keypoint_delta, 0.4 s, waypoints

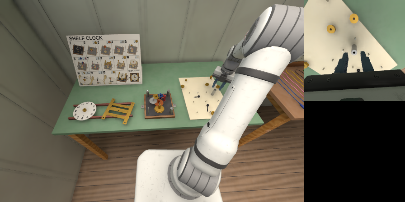R 406 549 528, 0 100 0, 81 0 -59, 30. Camera 625, 0 80 60, 100 0 0

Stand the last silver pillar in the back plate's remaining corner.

R498532499502501501502500501
